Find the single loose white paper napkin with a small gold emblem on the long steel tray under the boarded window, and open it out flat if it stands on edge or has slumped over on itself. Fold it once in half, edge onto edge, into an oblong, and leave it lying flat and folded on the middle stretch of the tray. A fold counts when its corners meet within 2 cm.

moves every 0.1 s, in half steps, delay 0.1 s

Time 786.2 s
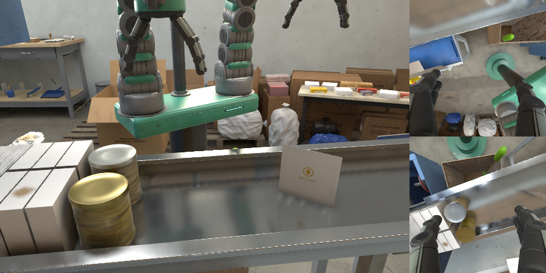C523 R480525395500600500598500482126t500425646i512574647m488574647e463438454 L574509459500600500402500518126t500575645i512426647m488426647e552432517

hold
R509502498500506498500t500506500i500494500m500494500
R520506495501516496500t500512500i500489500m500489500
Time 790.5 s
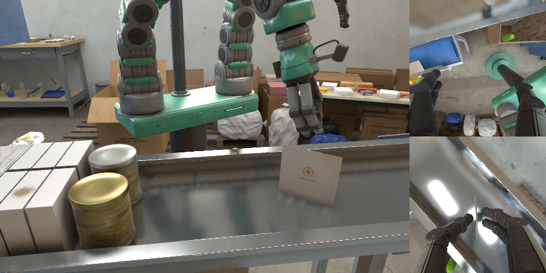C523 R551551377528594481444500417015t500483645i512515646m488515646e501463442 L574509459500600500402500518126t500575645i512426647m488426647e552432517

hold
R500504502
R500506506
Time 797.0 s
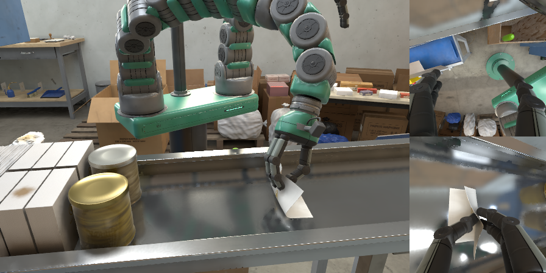C523 R539583379465586462409459492000t500493645i512506647m488506647e524494449 L574509459500600500402500518126t500575645i512426647m488426647e552432517

R516512500497500538500e552560472
R516516500495500536500e551570476
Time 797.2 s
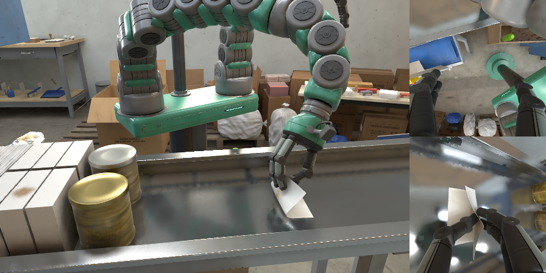C523 R540583379454579460416447493000t500493645i512506647m488506647e529499446 L574509459500600500402500518126t500575645i512426647m488426647e552432517

R516520502495502530500e550570484
R518524501496500524500e548562489
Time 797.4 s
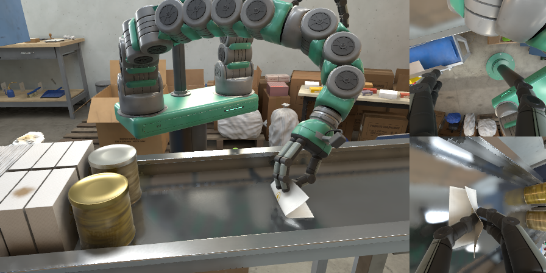C523 R542585379444572459423437494000t500493645i512506647m488506647e535506443 L574509459500600500402500518126t500575645i512426647m488426647e552432517

R514522501498500518500e536546497
hold
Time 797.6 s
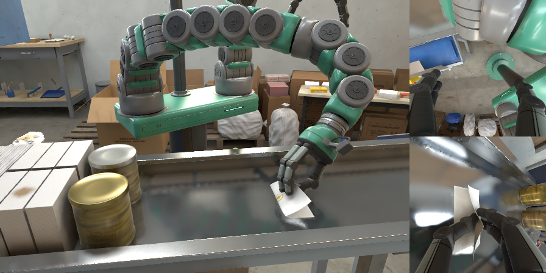C523 R543588379439567459428431495000t500493645i512506647m488506647e540512442 L574509459500600500402500518126t500575645i512426647m488426647e552432517

hold
R500500498
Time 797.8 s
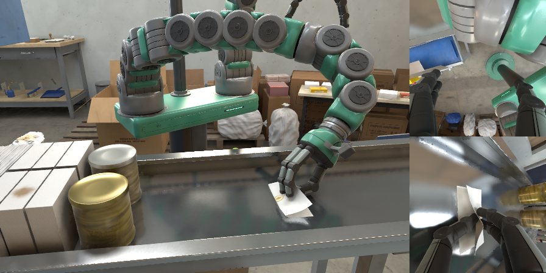C523 R544588379437566458429429495000t500493645i512506647m488506647e542515442 L574509459500600500402500518126t500575645i512426647m488426647e552432517

hold
R500500500
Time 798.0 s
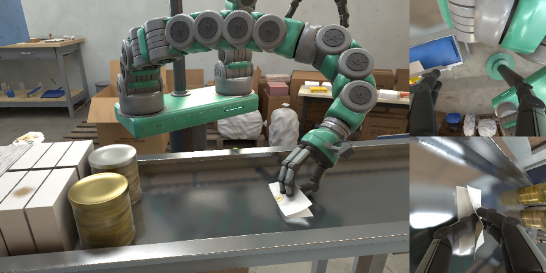C523 R544588379437566458429429495000t500493645i512506647m488506647e542515442 L574509459500600500402500518126t500575645i512426647m488426647e552432517

hold
Rt500500499i500500499m500500499
R500498498t500495500i500504500m500505500e506492501
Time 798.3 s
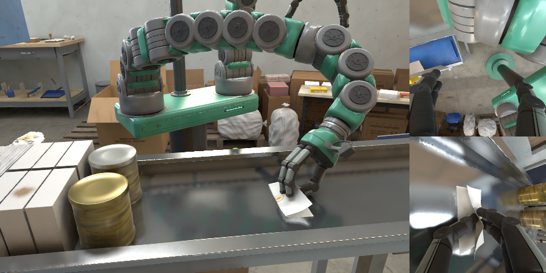C523 R544588379437566458429429495000t500493645i512506647m488506647e542515442 L574509459500600500402500518126t500575645i512426647m488426647e552432517

R500496498502498500500t500491500i500509500m500509500e507486504
R500494500t500490501i500510501m500510501e507484506
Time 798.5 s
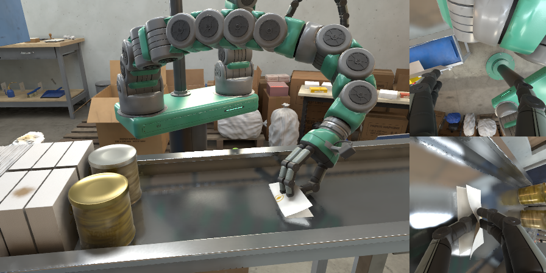C523 R544588379437566458429429495000t500491645i512507646m488508646e542515442 L574509459500600500402500518126t500575645i512426647m488426647e552432517

R500492502500500500500i500507500e505488505
R502492500t500497500e503494503
